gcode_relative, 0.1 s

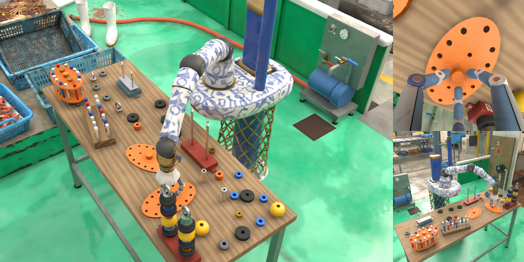R 559 336 41, 0 1 -100, 0 100 1, 38, tips 0 -27 146, 23 13 146, -23 13 146. Base. Camera 1091 1262 1326, -43 -61 -67, -82 58 1

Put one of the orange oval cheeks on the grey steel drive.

G91 G1 X0.4 Y0.1 Z-4.1 A0.0 B0.0 C0.0 S36.2
M100 (thumb) 0.0 -3.9 0.7
M100 (index) 4.6 3.2 1.7
M100 (middle) -4.6 3.2 1.7
